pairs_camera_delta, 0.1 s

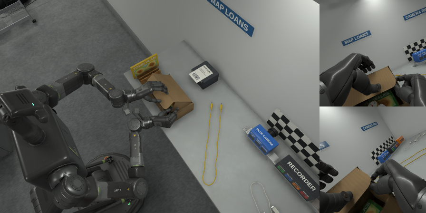R 81 13 1204, 69 -60 40, 70 41 -59, 0, tips 15 37 125, 16 53 125, 6 45 63, -10 43 56, -22 42 51. L 14 -52 1169, 82 24 53, -53 68 51, 47, tips 15 -14 125, 22 -76 125, 4 -76 125, -12 -77 122, -27 -79 109. Base. Camera 1185, -10 -48 -87

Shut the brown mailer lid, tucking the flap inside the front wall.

R: position x=+0 y=+0 z=+0 rotation rx=-0.2 ry=-0.2 rz=-0.1 thumb thumb_x=+0 thumb_y=-1 thumb_z=+0 index index_x=+0 index_y=+2 index_z=+0 middle middle_x=+0 middle_y=+0 middle_z=+0 ring ring_x=+0 ring_y=-1 ring_z=+0 little little_x=+1 little_y=+0 little_z=+0 | L: position x=+1 y=+0 z=+2 rotation rx=-0.1 ry=+0.0 rz=-0.2 grip=+1 thumb thumb_x=-2 thumb_y=+0 thumb_z=+0 index index_x=+0 index_y=+0 index_z=+0 middle middle_x=+0 middle_y=+0 middle_z=+0 ring ring_x=+0 ring_y=+0 ring_z=+0 little little_x=+0 little_y=+0 little_z=+0 | base forward=+0 left=+0 turn_left=+0.0
